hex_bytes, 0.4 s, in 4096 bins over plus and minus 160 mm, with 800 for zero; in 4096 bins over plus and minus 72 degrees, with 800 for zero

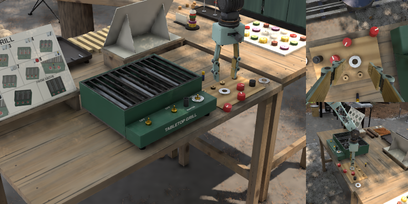R 314 937 1807, 0 100 -2, -93 -1 -36, 74. Base. Camera 1043, -1 51 86, 100 2 0

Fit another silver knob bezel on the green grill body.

7C87B89DC800800800941800800800
